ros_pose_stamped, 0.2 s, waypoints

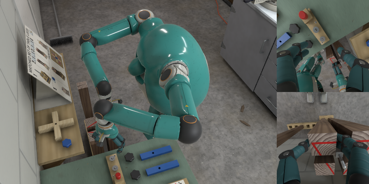R 341 99 819, 1 -1 -100, -7 100 -1, 57, tips 0 -37 145, 12 37 147, -12 37 147. L 368 386 1002, 0 0 -100, 84 -54 0, 75, tips 0 47 145, 12 -45 147, -12 -45 147. Base. Camera 389 1019 1966, -16 -67 -72, -97 24 -1
right_pose: {position: {x: 0.3408, y: 0.0986, z: 0.8188}, orientation: {x: -0.033, y: 0.999, z: -0.005, w: 0.002}}
right_gripper: {position: 0.0569}
right_thumb: {thumb_x: 0.0000, thumb_y: -0.0370, thumb_z: 0.1451}
right_index: {index_x: 0.0115, index_y: 0.0369, index_z: 0.1465}
right_middle: {middle_x: -0.0115, middle_y: 0.0370, middle_z: 0.1466}
left_pose: {position: {x: 0.3676, y: 0.3861, z: 1.0025}, orientation: {x: 0.878, y: 0.479, z: 0.000, w: 0.003}}
left_gripper: {position: 0.0748}
left_thumb: {thumb_x: 0.0000, thumb_y: 0.0468, thumb_z: 0.1455}
left_index: {index_x: 0.0115, index_y: -0.0452, index_z: 0.1469}
left_middle: {middle_x: -0.0115, middle_y: -0.0451, middle_z: 0.1468}
base: {forward: 0.0000, left: 0.0000, turn_left: 0.000}

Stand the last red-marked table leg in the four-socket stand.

right_pose: {position: {x: 0.3403, y: 0.0982, z: 0.8186}, orientation: {x: -0.033, y: 0.999, z: -0.008, w: 0.002}}
right_gripper: {position: 0.0621}
right_thumb: {thumb_x: 0.0000, thumb_y: -0.0399, thumb_z: 0.1450}
right_index: {index_x: 0.0115, index_y: 0.0404, index_z: 0.1466}
right_middle: {middle_x: -0.0115, middle_y: 0.0405, middle_z: 0.1466}
left_pose: {position: {x: 0.3953, y: 0.3553, z: 0.9985}, orientation: {x: 0.832, y: 0.554, z: 0.001, w: 0.003}}
left_gripper: {position: 0.0752}
left_thumb: {thumb_x: 0.0000, thumb_y: 0.0470, thumb_z: 0.1455}
left_index: {index_x: 0.0115, index_y: -0.0460, index_z: 0.1469}
left_middle: {middle_x: -0.0115, middle_y: -0.0454, middle_z: 0.1468}
base: {forward: -0.0001, left: -0.0001, turn_left: 0.000}
